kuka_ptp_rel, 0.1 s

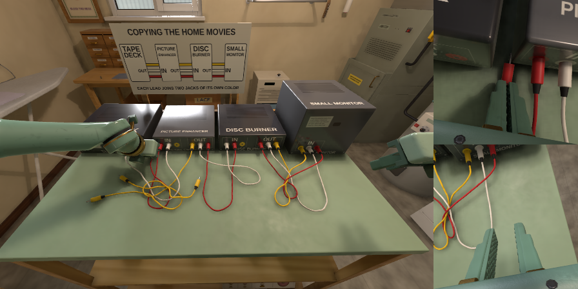R joints 135 90 -109 134 113 -99 74, 426 -378 174, 45 -1 -89, 0 -100 1, 22. L joints 109 45 -119 101 -135 59 -128, 609 240 20, 52 -3 -85, -6 -100 0, 2. Torso joints 271. Base. Head 0 41. Camera 178 0 453, 75 0 -66, 0 -100 0

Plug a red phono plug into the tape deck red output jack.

R: PTP_REL {A1 -0.02, A2 -0.04, A3 -0.03, A4 -0.05, A5 -0.03, A6 0.05, A7 -0.03}
L: PTP_REL {A1 0.27, A2 0.42, A3 -0.22, A4 1.20, A5 -0.18, A6 1.30, A7 0.83}
L: GRIP(0.3)
